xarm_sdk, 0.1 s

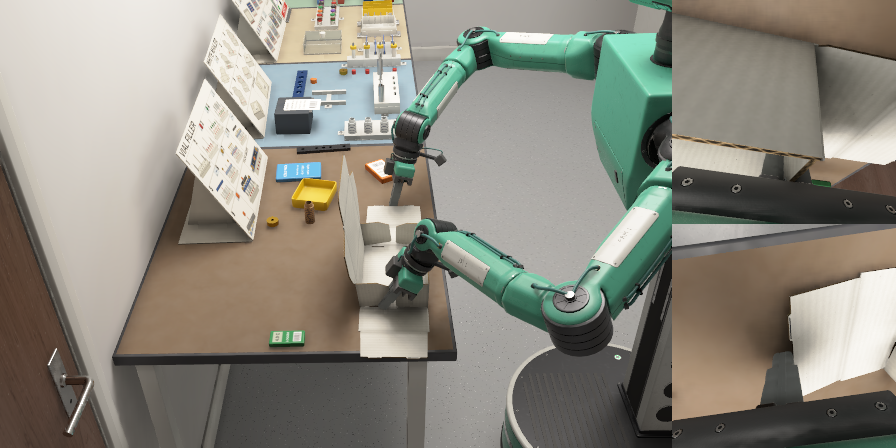R 617 -162 26, 23 19 -95, -7 98 18, 0. L 647 223 18, 52 -1 -86, 2 100 0, 3. Base. Camera 657 1409 1075, 6 -81 -58, -100 -4 -5
right.set_servo_cartesian([616.5, -161.7, 26.5, 169.4, 14.0, -178.5])
right.set_gripper_position(0)
left.set_servo_cartesian([647.1, 222.7, 18.4, -179.9, 31.1, 179.1])
left.set_gripper_position(20)
base.move(0.0, 0.0, 0.0)

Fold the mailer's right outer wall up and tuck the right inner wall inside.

right.set_servo_cartesian([614.9, -153.4, 44.9, 160.9, 17.5, -184.3])
left.set_servo_cartesian([647.3, 223.2, 11.5, -180.1, 31.1, 179.5])
left.set_gripper_position(0)
